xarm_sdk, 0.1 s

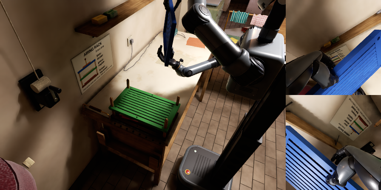R 561 -109 1279, 16 6 99, 93 33 -17, 46, tips 17 16 124, 26 78 125, 6 78 125, -15 78 121. L 553 -114 1530, 9 1 -100, -95 -31 -9, 16, tips 17 -30 123, 25 -63 125, 6 -61 125, -14 -59 120. Base. Camera 169 936 1885, 35 -64 -69, -88 -48 0
right.set_servo_cartesian([560.9, -109.3, 1278.7, -9.8, -0.4, -70.4])
right.set_gripper_position(403)
right.move_thumb(17.0, 15.8, 123.6)
right.move_index(26.4, 77.9, 124.7)
right.move_middle(5.6, 77.9, 124.5)
right.move_ring(-15.4, 78.2, 120.8)
left.set_servo_cartesian([553.1, -114.3, 1529.9, -175.1, -1.2, -72.2])
left.set_gripper_position(141)
left.move_thumb(16.6, -29.7, 123.1)
left.move_index(25.0, -63.1, 124.9)
left.move_middle(5.6, -61.2, 124.7)
left.move_ring(-13.7, -59.0, 120.4)
base.move(0.0, 0.0, 0.0)

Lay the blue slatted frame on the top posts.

right.set_servo_cartesian([559.9, -109.0, 1283.0, -9.8, -0.4, -70.4])
right.set_gripper_position(406)
right.move_thumb(17.1, 15.7, 123.5)
right.move_index(26.3, 78.1, 124.7)
right.move_middle(5.6, 77.8, 124.5)
right.move_ring(-15.8, 77.8, 120.8)
left.set_servo_cartesian([552.7, -114.1, 1531.2, -175.0, -1.2, -72.2])
left.set_gripper_position(5)
left.move_thumb(20.1, -55.8, 113.6)
left.move_index(24.0, -46.2, 118.9)
left.move_middle(5.6, -53.3, 121.5)
left.move_ring(-13.6, -55.4, 119.1)
